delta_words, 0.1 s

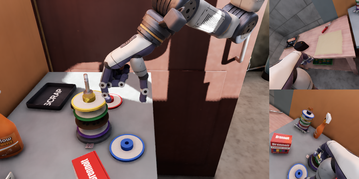R -29 250 379, -1 99 -15, -100 -2 -2, 43, tips 15 4 125, 15 81 125, 6 44 74, -10 40 66, -21 39 59. L 246 194 -19, 0 100 0, 85 0 53, 96, tips 15 12 123, 21 -106 124, 4 -106 125, -13 -107 122, -28 -104 102. Base. Camera 410, -1 52 85, 100 1 0

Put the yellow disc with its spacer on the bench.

R left 15 up 34 away 11 tipnear 5 cw 8 close 12t500511500i500495500m500500500r500500499l500500500 L right 0
